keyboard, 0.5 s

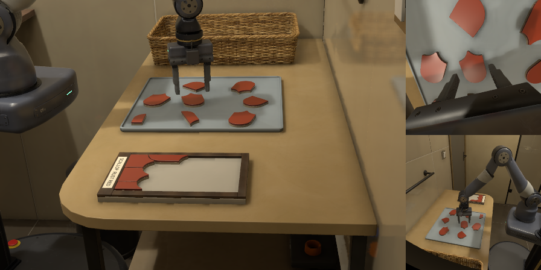R -53 509 1399, -1 100 1, 99 0 17, 68. Base. Camera 1355, -2 42 91, 100 5 0

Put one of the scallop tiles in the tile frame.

> d1 f9 s1
